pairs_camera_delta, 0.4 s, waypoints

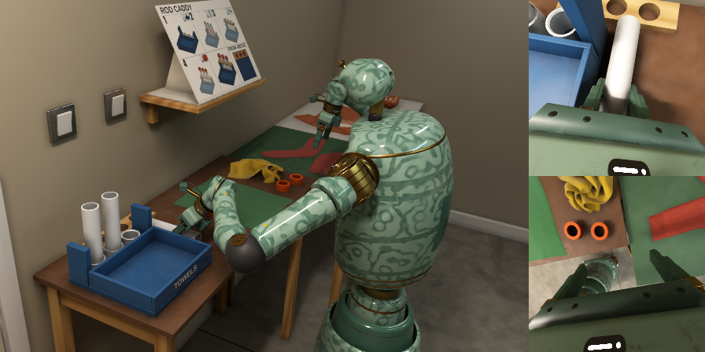R 214 -135 1830, -25 85 47, 42 -35 84, 110. L -259 170 1440, -67 61 43, 39 -20 90, 41. Base. Camera 805, 7 -91 -42

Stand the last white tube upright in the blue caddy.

R: position x=+0 y=+0 z=+0 | L: position x=+5 y=-105 z=-59 rotation rx=-20.5 ry=+15.0 rz=+5.8 grip=-40 | base forward=+0 left=+0 turn_left=+0.0
